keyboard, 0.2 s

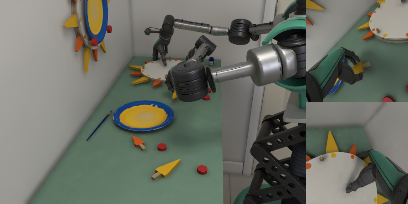R 24 569 1542, 8 98 -17, -40 19 90, 96, tips 15 -12 123, 24 106 124, 6 106 125, -10 40 66, -22 39 60. L 94 556 1187, 1 100 0, 95 -1 -31, 33, tips 14 -23 124, 24 -71 126, 6 -70 125, -11 -43 56, -22 -42 51. Base. Camera 603, -1 46 89, 100 3 0

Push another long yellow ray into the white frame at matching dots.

L> w18 q8 x14
